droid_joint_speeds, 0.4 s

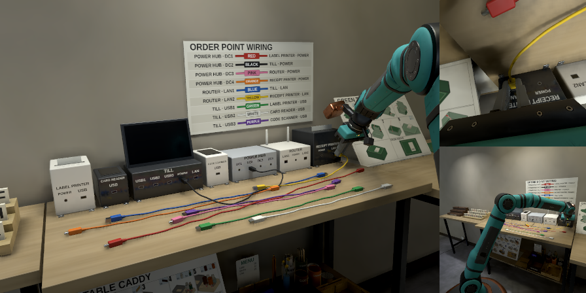R joints 31 26 81 28 47 -52, 912 -416 51, 57 6 -82, -11 99 0, 14. Camera -97 413 330, 93 -32 -19, -34 -94 -5

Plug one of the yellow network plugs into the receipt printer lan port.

[-0.03, 0.06, -0.08, -0.02, 0.01, 0.05, 1.00]
